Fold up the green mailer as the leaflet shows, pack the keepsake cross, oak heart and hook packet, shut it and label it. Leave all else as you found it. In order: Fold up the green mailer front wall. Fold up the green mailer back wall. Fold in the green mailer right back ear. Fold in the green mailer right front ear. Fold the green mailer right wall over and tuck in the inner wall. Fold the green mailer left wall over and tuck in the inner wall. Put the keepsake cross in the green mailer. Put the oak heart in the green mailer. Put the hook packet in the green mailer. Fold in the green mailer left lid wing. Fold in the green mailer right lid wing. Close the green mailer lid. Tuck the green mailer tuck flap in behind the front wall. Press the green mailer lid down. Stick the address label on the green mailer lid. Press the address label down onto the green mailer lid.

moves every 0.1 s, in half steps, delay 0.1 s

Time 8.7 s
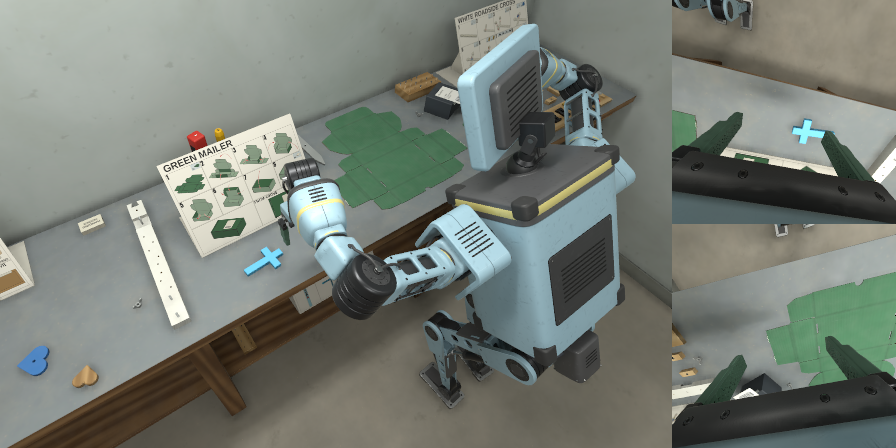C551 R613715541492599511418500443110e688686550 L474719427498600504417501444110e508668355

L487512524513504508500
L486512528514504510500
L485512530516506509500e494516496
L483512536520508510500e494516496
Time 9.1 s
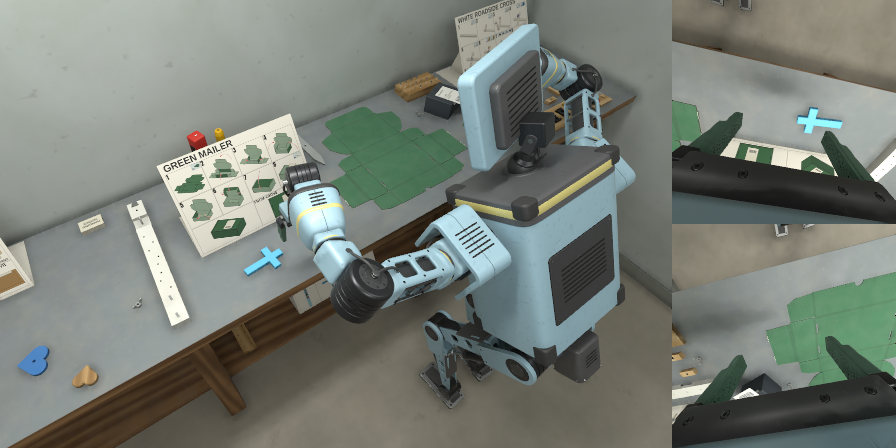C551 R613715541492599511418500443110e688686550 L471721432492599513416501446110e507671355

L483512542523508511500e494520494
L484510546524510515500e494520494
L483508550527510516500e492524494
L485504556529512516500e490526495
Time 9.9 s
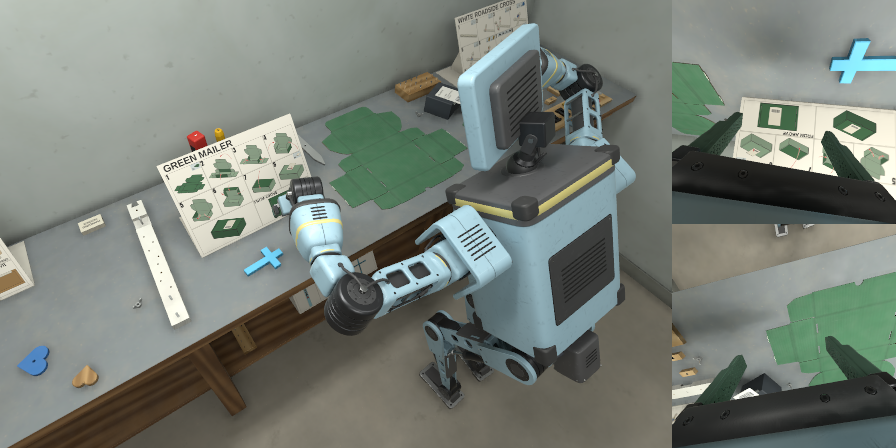C551 R613715541492599511418500443110e688686550 L465724455477582553407499462110e503680353

L509478571541518520500e490534497
L516468573543520521500e489536499
L521462569544522523500e490534501
L529454566544522525500e490532501
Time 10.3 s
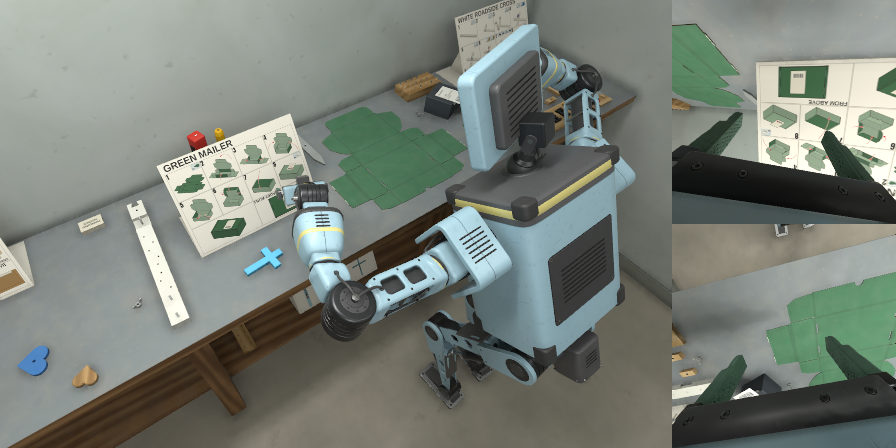C551 R613715541492599511418500443110e688686550 L467718470476558578403494475110e501688353

L538444561546524529500e491528503
L543432553548526534500
L544416542548526543500
L545402531551528550500
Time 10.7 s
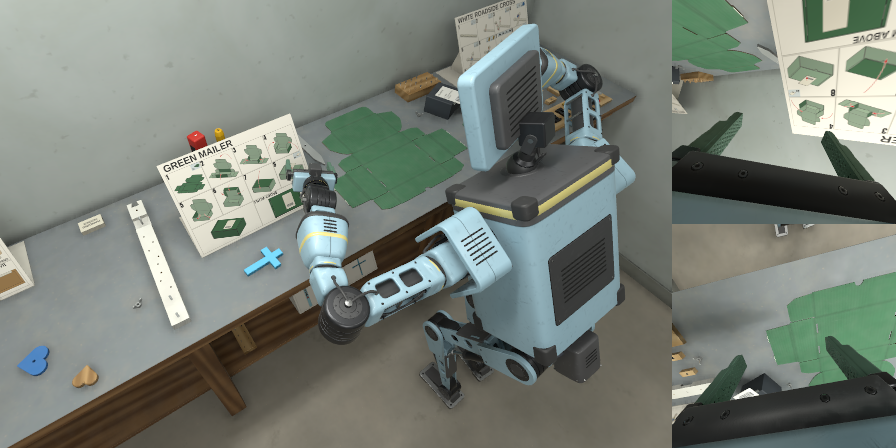C551 R613715541492599511418500443110e688686550 L475705482482522596404476488110e499694354

L548394522553528556500
L559400511552526558500
L573404503551528561500
Re499500498 L587416495549530562500e484544527
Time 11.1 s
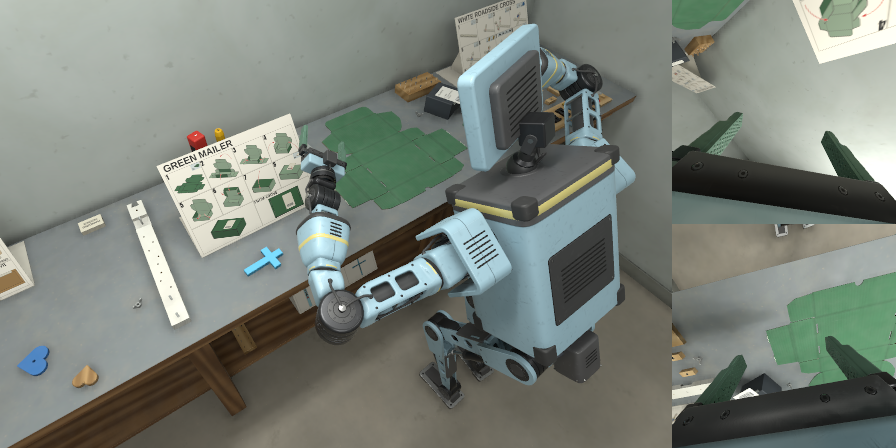C551 R613715541492599511418500443110e688686550 L487683486502481598420440490110e496702356

L602432488547532562500e481538532
L614444482547534564500e480528534
L618468474544536565500
L622486469542536566500
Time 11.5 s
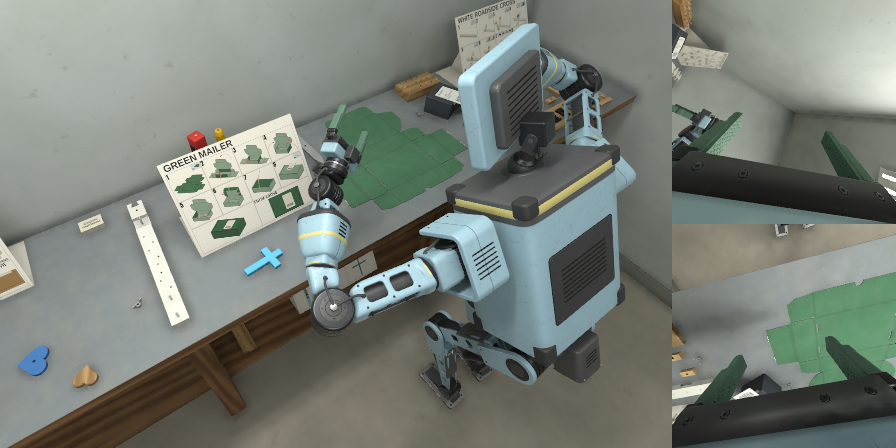C551 R613715541492599511418500443110e688686550 L510669483540460582453414481110e493709362

L619506465538536567500e483512544
L614522463534538569500e484504546
L603540462532538569500e485500548
L591556464530536570500e486498551
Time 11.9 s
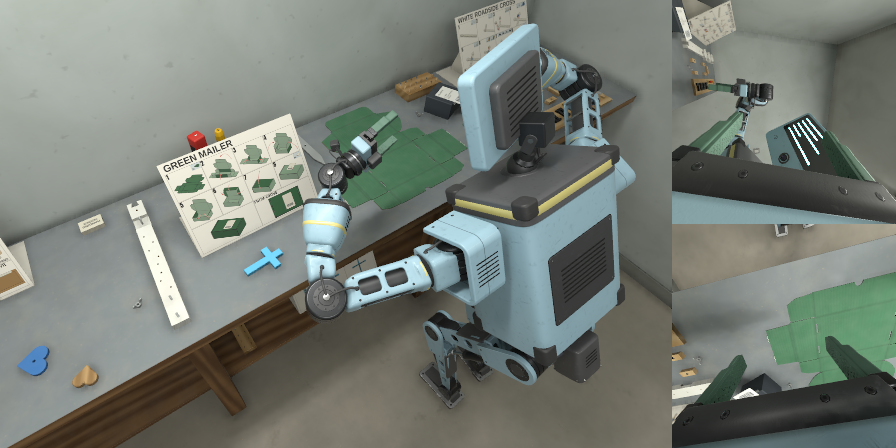C551 R613715541492599511418500443110e688686550 L536671476578472556493407463110e489712371

L576568468526536569500e486492547
L558576472521534569500e488488546
L543580477520532569500e490484550
L525582481517530568500e492478545
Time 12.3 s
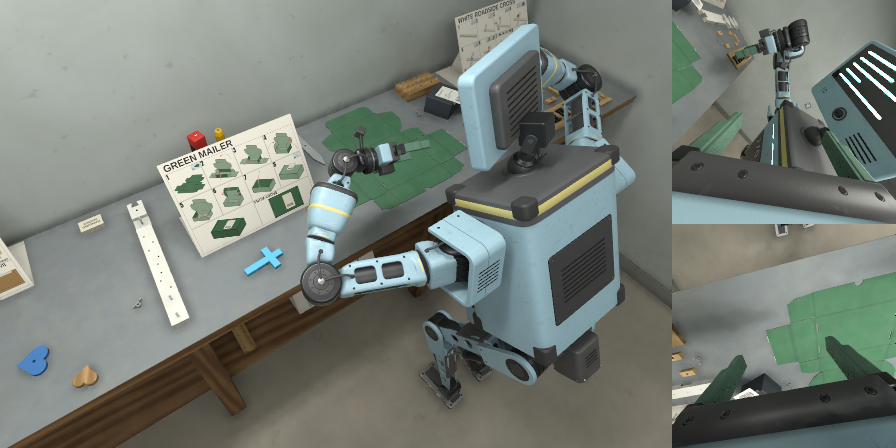C551 R613715541492599511418500443110e688686550 L552687470594511531527421444110e486711381

L508578487515528567500e493478542
L494574489512526566500e496474544
L482570496509522563500e497474541
L470560500506520561500e498472537
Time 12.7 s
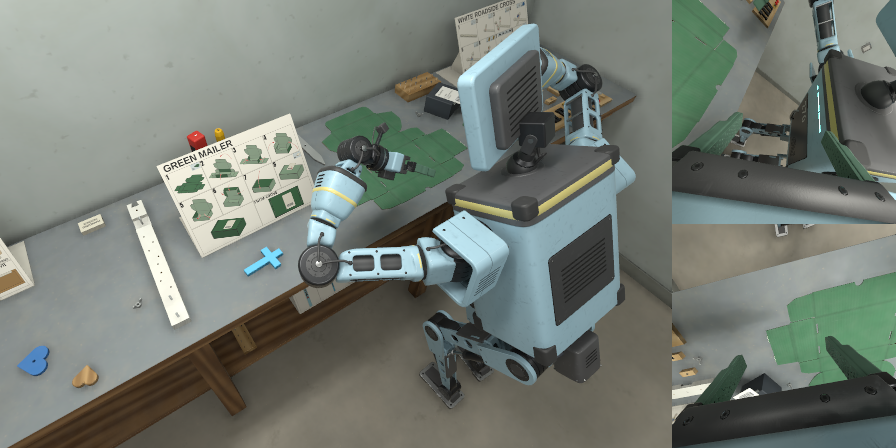C551 R613715541492599511418500443110e688686550 L553704467583554515548447430110e485706391

L463550502506518559500e501466534
L457540504505514558500e502468531
L451534506504512554500e505466526
L449524507502510550500
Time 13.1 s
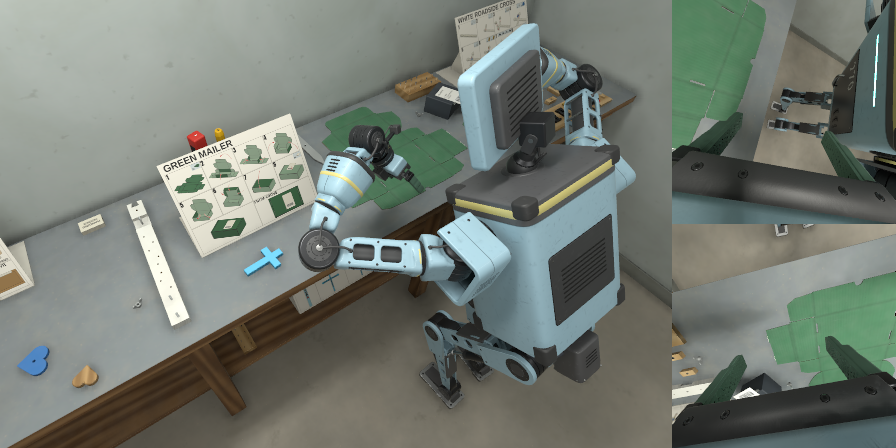C551 R613715541492599511418500443110e688686550 L544714468554584509556473422110e485700398

L452512508501508546500
L454506507500506544500
L456502507500504538500e506472517
L462498507501502534500
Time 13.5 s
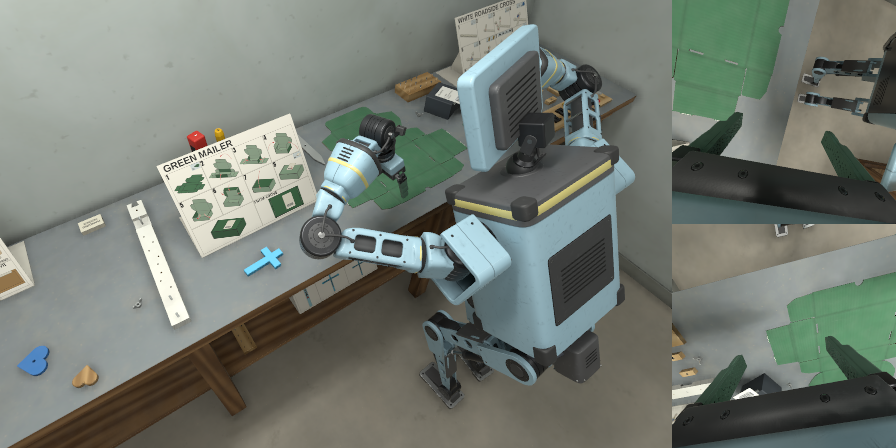C551 R613715541492599511418500443110e688687550 L534717469523597507558493419110e485694403

L466494505502502529500
L470494504500502525500
L476492504499500522500
L482494502500500517500
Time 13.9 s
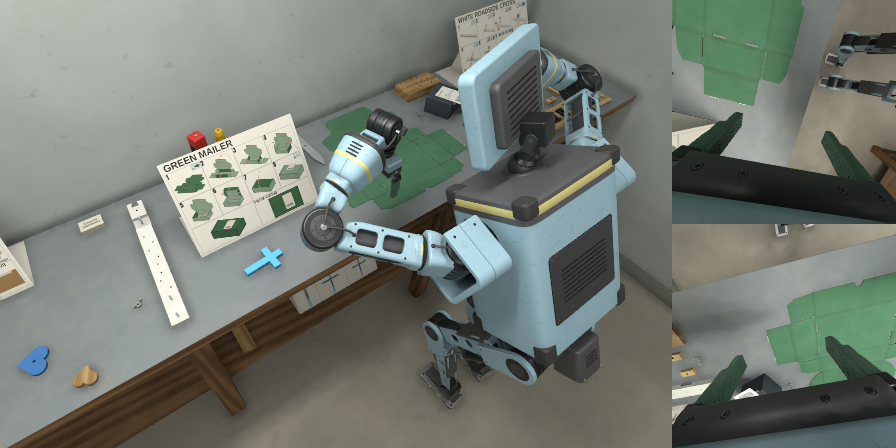C551 R613715541492599511418500443110e688686550 L526716470502600507557505418110e486690405

L486496503501500510500
L492498501500500506500
hold
hold
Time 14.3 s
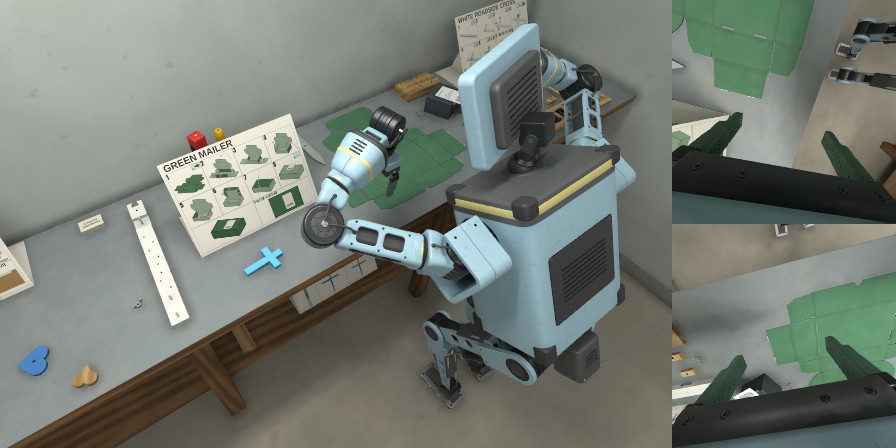C551 R613715541492599511418500443110e688686550 L524715470495600507557509418110e487688407

R470526504 L511512507e504484499
R438552511503500501500 L522522514e506478504
R426562513504500501500 L523526518
R426560513 L525526519499500498500
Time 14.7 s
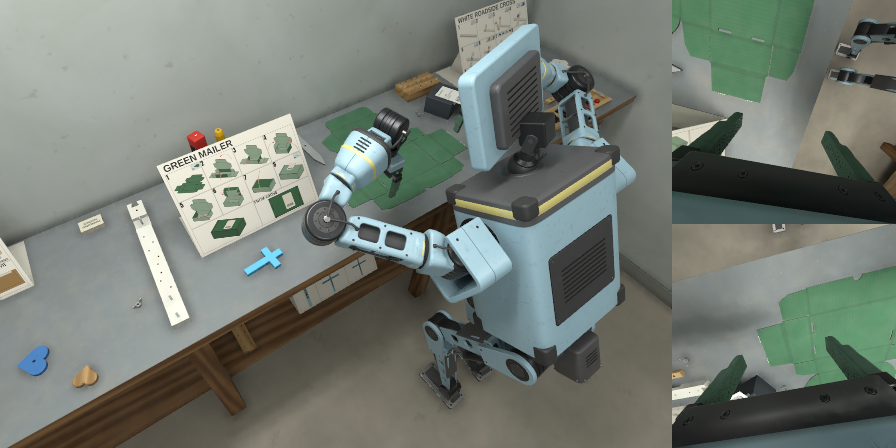C551 R605722542492599512418500443110e683688551 L527718472495600507557509418110e487686407

R426560513503500501500 L527526516
R426560513505500502500 L524528515
R425562511 L525528517
R427560510504500501500 L525526517
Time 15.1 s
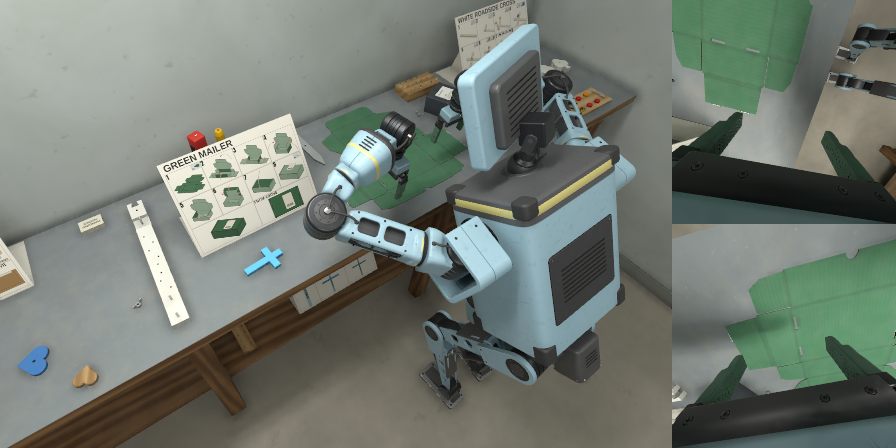C551 R589735544492599514418501443110e669693553 L532724476495600507557508418110e488687413

R428562512504500501500e437520496 L525526517
R426560513 L523526518
R426560513503500503500 L525526517499500498500
R430558511505500502500 L525526517
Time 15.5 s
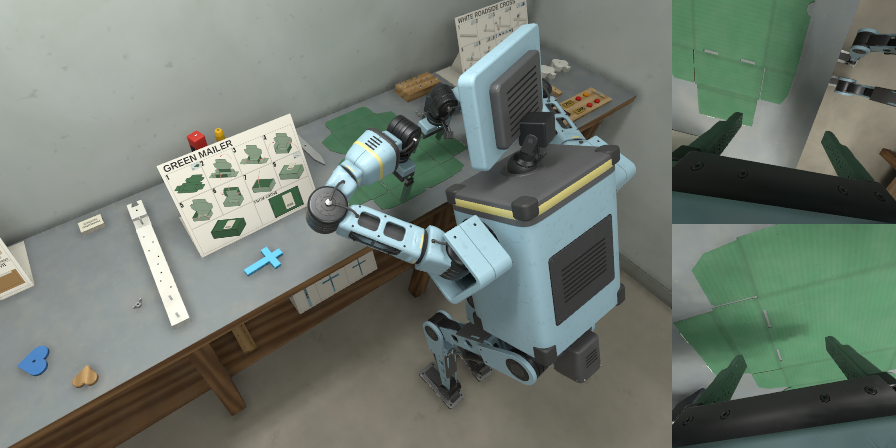C551 R573748546492598516418502443110e655698552 L538730480495600506557508418110e489688419

R442548509 L524526515
R458536506 L525526517
R478526503 L525526517500502500500e510504528
R494524502 L525528517e512502530
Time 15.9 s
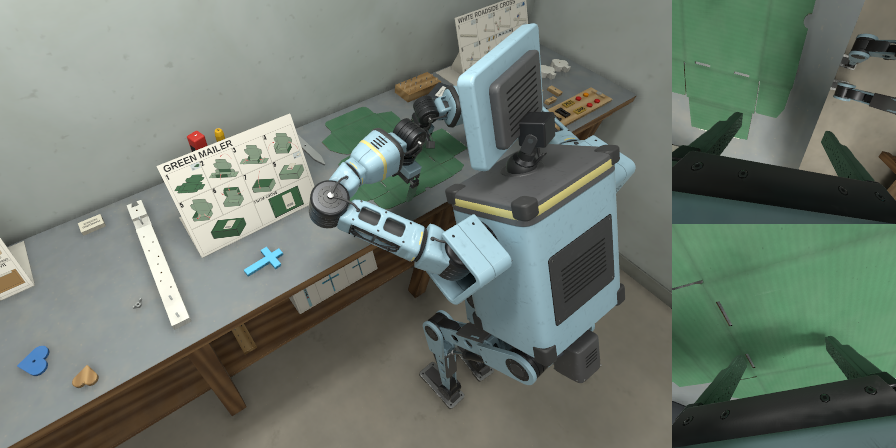C551 R562758548491598518418503443110e644703549 L543735484496600506557507418110e490690426

R501522502 L525526517
R502522499 L525526517499500498500
R504522488 L523528518
R507522478 L521528518
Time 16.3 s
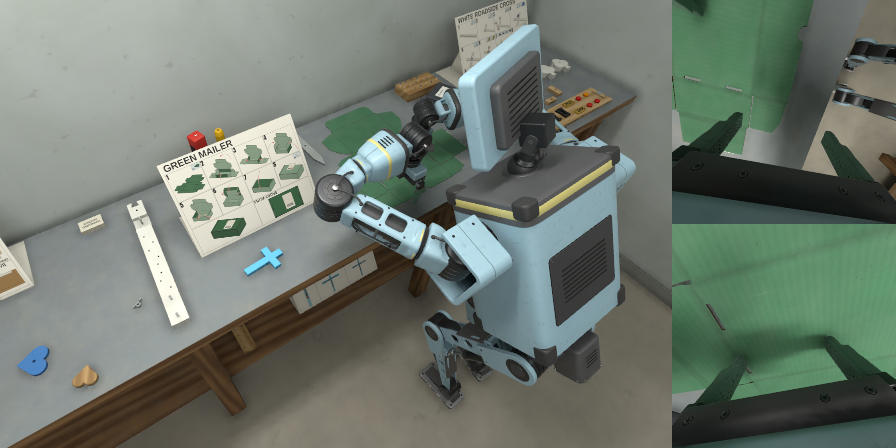C551 R562760548488598518417501444110e644706550 L548741487497600505556506418110e493691432

R510522467 L520530516
R513522464 L520532514
R513522464 L517532511
R513522464 L514534510
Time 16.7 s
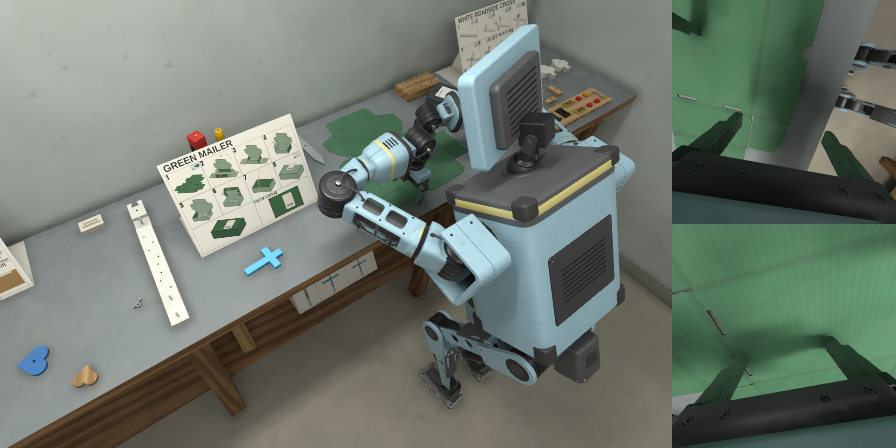C551 R563760543488597519417500444110e645706550 L553748491497600505556506418110e495694438

R515522463 L507538508497500499500
R514522466 L502538506e501532508
R510522480500496494500 L501532502e499526503
R504522492 L500526500
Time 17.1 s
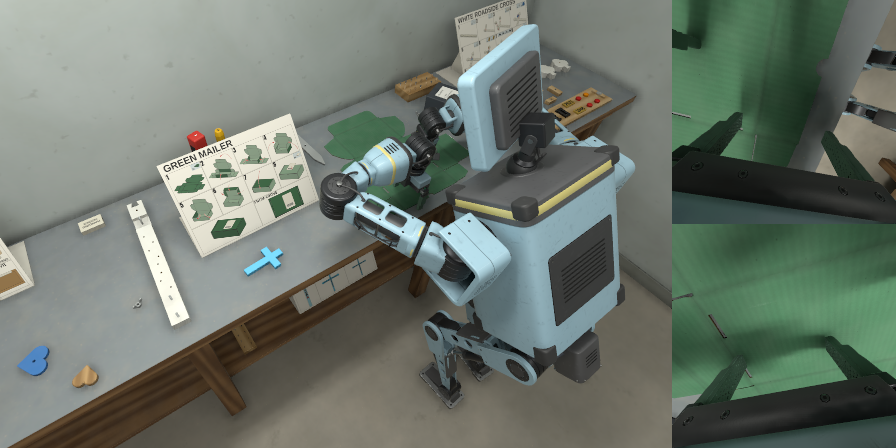C551 R565760537488597519417500445110e645706550 L554756492497600504556505418110e496700441

R503522497 L499520503
L498516501
hold
L498504501
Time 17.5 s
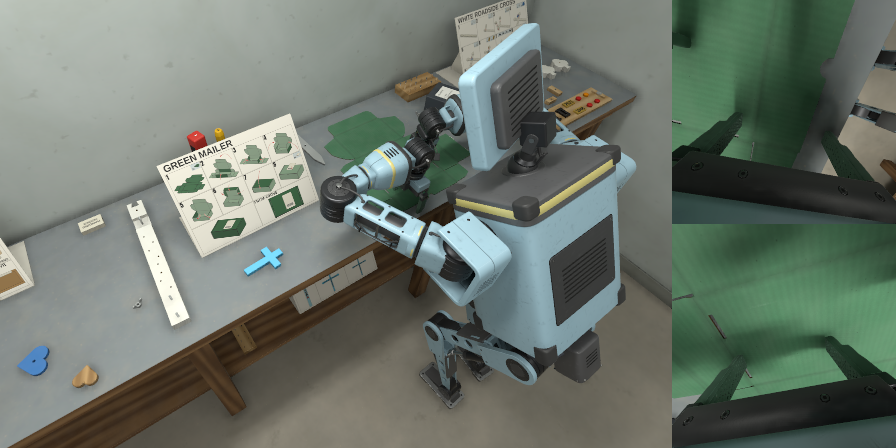C551 R565760537488598519417500445110e645705550 L554759492497600504556505418110e496702441

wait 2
L498488501
L497476503
L491484511
L488502519
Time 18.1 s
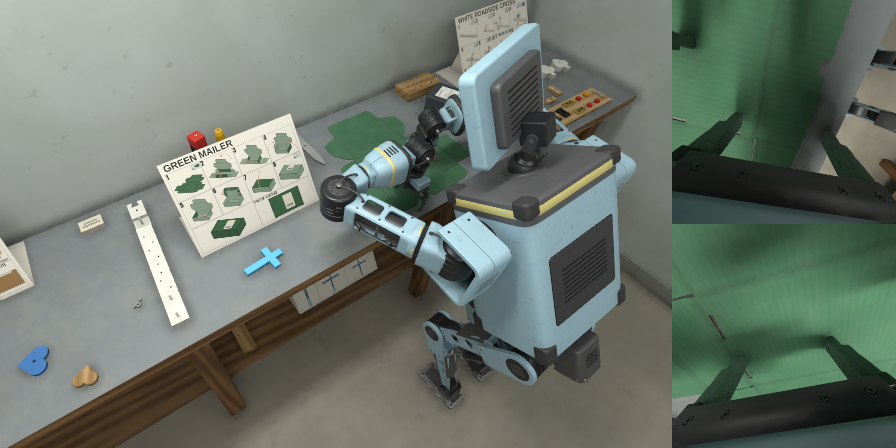C551 R565760537488598519417500445110e645705550 L554757492497600504556505418110e496701441

L491516516500502500500
L496520508
L498514501
L498506501
